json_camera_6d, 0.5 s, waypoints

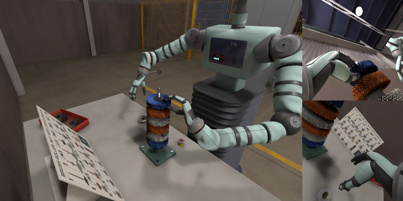R -64 -24 868, 3 89 46, -68 36 -64, 69, tips 12 -2 105, 20 80 106, 5 80 106. L 68 10 636, -86 -24 45, 0 88 47, 17, tips 12 -24 105, 20 -54 106, 6 -54 105. Base. Camera 585, 0 -89 -46
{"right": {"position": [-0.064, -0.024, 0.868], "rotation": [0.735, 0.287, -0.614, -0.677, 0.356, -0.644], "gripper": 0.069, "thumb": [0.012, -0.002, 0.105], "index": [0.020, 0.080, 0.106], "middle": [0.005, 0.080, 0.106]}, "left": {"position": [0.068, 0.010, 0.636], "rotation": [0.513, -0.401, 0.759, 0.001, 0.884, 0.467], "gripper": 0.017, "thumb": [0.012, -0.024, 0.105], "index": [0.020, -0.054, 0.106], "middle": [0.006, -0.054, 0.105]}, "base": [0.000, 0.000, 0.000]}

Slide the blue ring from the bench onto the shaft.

{"right": {"position": [-0.051, 0.071, 0.980], "rotation": [0.842, 0.251, -0.477, -0.539, 0.389, -0.747], "gripper": 0.069, "thumb": [0.013, -0.001, 0.105], "index": [0.020, 0.080, 0.106], "middle": [0.005, 0.081, 0.106]}, "left": {"position": [0.069, 0.010, 0.636], "rotation": [0.512, -0.401, 0.759, 0.000, 0.884, 0.467], "gripper": 0.003, "thumb": [0.015, -0.048, 0.095], "index": [0.018, -0.042, 0.101], "middle": [0.005, -0.044, 0.100]}, "base": [0.000, 0.000, 0.000]}
